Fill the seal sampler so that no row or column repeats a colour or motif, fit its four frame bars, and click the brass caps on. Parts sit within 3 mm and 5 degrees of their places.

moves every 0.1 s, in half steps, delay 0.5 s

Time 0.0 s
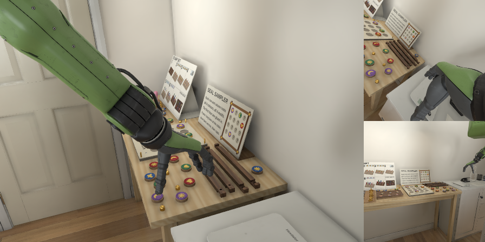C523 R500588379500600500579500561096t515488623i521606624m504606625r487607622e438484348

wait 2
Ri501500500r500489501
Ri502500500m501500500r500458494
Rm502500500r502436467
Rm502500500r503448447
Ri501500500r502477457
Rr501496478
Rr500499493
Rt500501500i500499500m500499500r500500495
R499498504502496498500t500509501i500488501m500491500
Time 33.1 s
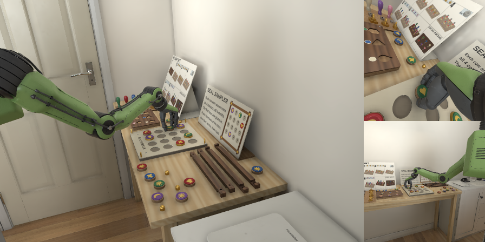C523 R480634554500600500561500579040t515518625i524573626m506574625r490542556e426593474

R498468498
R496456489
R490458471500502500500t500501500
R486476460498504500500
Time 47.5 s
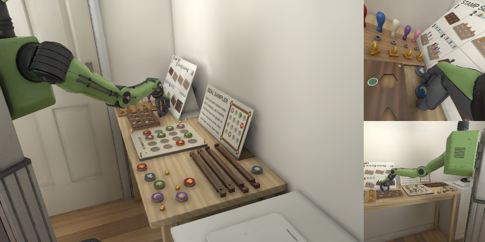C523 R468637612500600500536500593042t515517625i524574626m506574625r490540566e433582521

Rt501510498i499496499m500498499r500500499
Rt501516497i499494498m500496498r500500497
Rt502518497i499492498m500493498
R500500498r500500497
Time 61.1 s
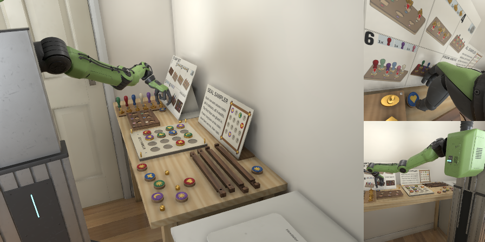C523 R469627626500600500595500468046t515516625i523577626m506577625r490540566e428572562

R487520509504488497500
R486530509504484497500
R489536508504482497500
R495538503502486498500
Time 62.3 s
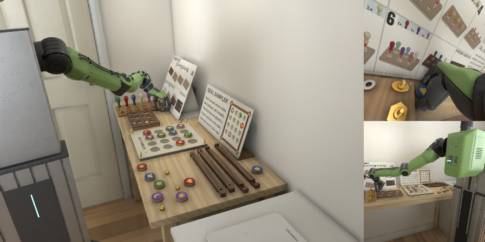C523 R466637629502600503599498483046t515516625i523577626m506577625r490540566e427578558

R502504498t501506500i500493500m500495500
Ri500493500m500495500
Rt501507499i500493499m500495500
R503504495t501503499i500497499m500499500
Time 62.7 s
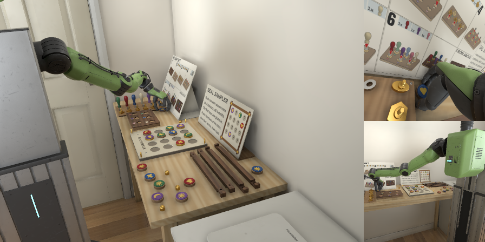C523 R466637629502600504599498483042t514517625i524574626m506575625r490540566e427578558

Rt501509498i499496499m500498499r500500499
Rt502516497i499494498m500496498r500500497
Rt502519497i499492498m500494498
R502492498500504500500r500500497
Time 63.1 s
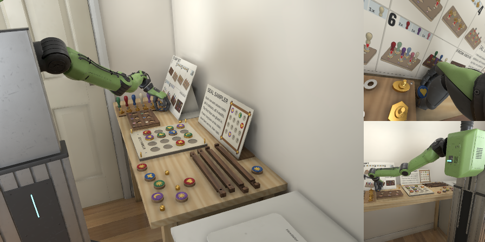C523 R466637629502600504599499483035t514519625i524567626m507569626r490540566e427578559

R500470498500508500500r500500497
R486446503500508500500i498491498
R467428509r500500497
R450430514500492500500
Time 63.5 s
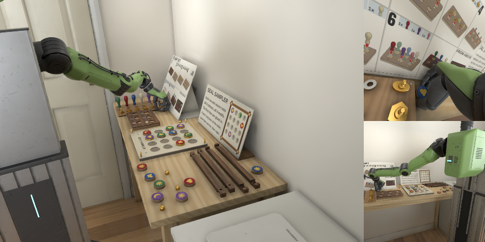C523 R466637629502600504599499483033t514519624i524566626m507568625r490540564e427578559

R439450519498476500500r500501497
R432468518498468500500
R430476518498466500500
R427482513498464500500r500501498
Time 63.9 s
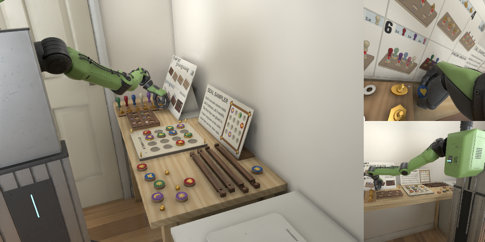C523 R464630630502600503598498479032t514520625i524567626m507569625r490541561e428576559

R421486504498464500500
R415488493498466500500
R409494484498466500500
R411498475498466500500
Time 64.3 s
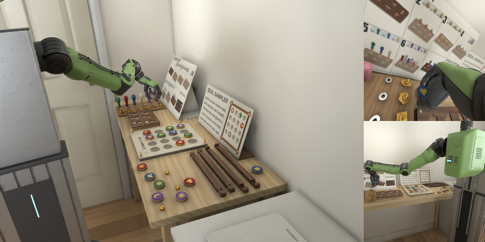C523 R450619633502600503600498497032t514520625i524567626m507569625r490541558e427579558

R417500472498466500500
R423500473498466500500
R427500474498464500500
R432500475498464500500
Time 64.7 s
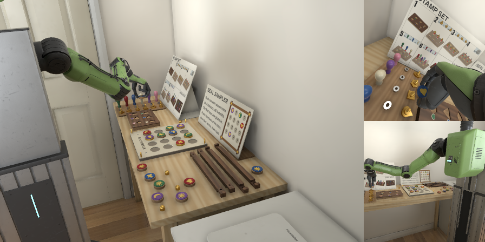C523 R433616633501600502597498523032t514520625i524567626m507569625r490542556e425586554

R434502477498466502500
R434502479498466502500
R436500478500466502500
R438500478500466500500
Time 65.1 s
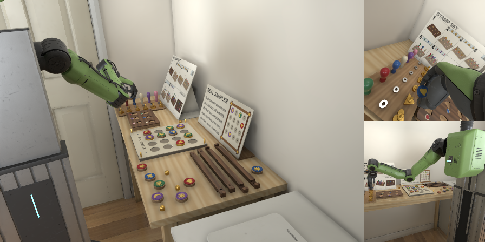C523 R415616626501600502587498548032t514520625i524567626m507569625r490542556e423592548

R438500478498464500500
R436502478498464500500
R438504478498464500500
R441508479500466500500
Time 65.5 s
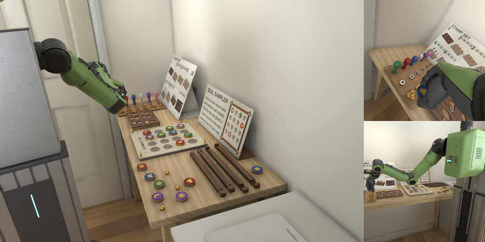C523 R401616621500600501572499570032t514520625i524567626m507569625r490542556e420597544

R445514481500468502500
R458526484500474500500
R474536491498482500500
R487532497498490500500
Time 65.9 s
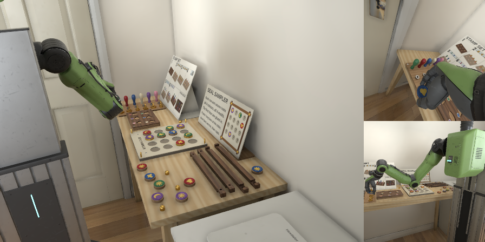C523 R388616615500600500550500587032t514520625i524567626m507569625r490542556e415602540

R495516497
hold
hold
hold
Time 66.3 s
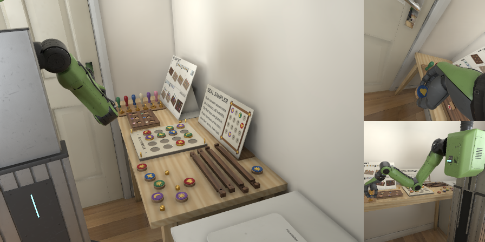C523 R379620611500600500530500595032t514520625i524567626m507569625r490542556e411606535

B499500499
B496500493
B493500483
B489500472
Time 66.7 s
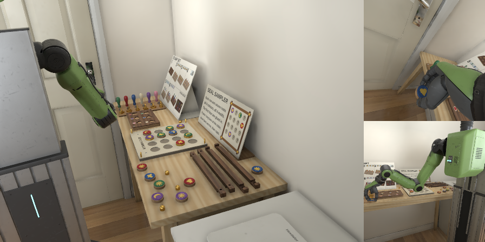C523 R378623611500600500527500596032t514520625i524567626m507569625r490542556e411607534

R504500499 B485501464
Rt501516497r500501500 B481501456
R502498498 B478501449
B475501442
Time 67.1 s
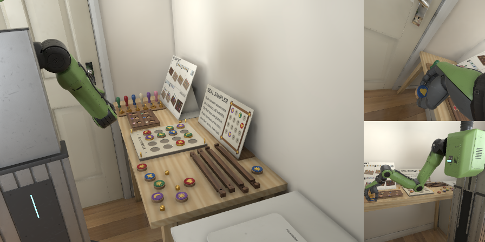C523 R380624610500600499529501596032t514520625i524567626m507569625r490542556e413607531

R502498498502500500500 B473502436
B471502431
B468502427
B467502424
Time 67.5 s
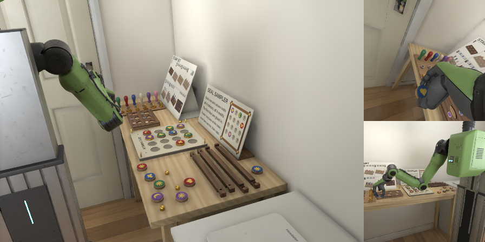C523 R401624600500600499540500592032t514520625i524567626m507569625r490543556e425607516

B466503420
B465503419
B465503421
B466503421
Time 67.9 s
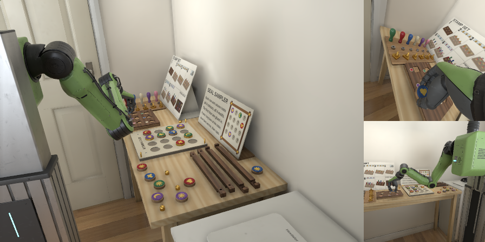C523 R432623578500600500557500582032t514520625i524567626m507569625r490543556e440607489

B466503422
R500500500 B467503425
B469502429
B472502435
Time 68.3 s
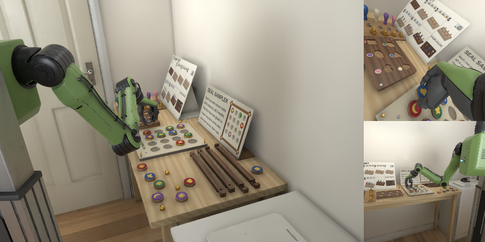C523 R464623543500600500575500566032t514520625i524567626m507569625r490543556e450607454

B474502439
B476502445
B479502453
Rm499493497 B482501460
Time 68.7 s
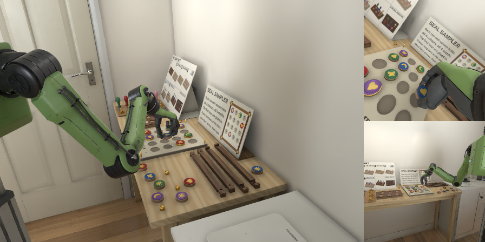C523 R485623501500600500589500546032t514520625i524567626m507569625r490543556e451607420

R498500502 B486501469
R499500504 B490501476
B494501485
R501500504 B498501493
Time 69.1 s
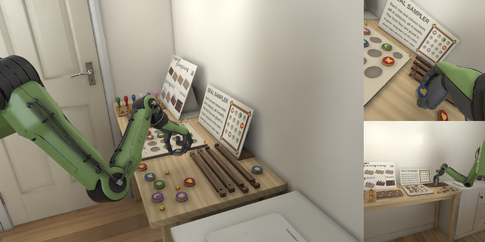C523 R495623468500600500596500529032t514520625i524567626m507569625r490543556e447607395

hold
hold
R500500500
R500500498500500500500
